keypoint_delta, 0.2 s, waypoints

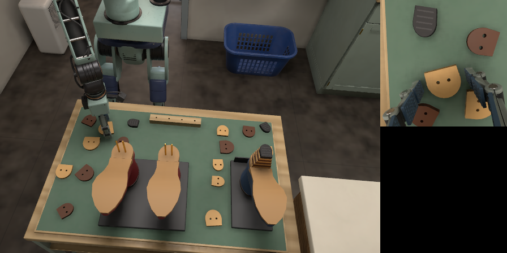R -272 896 629, 0 100 0, 27 0 -96, 76. Base. Camera 932, 4 82 58, 100 -5 0

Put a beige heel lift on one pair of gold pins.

R500511500500500500500500500 B500500500
